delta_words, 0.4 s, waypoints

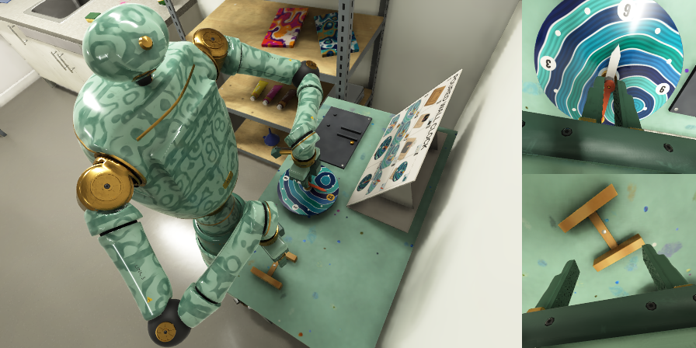R -113 804 291, -2 100 0, -61 -1 79, 80. L 1 821 517, 1 100 0, 53 0 85, 14. Base. Camera 903, -15 82 56, 98 18 0

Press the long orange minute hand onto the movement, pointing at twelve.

L down 12 close 14 B500500500
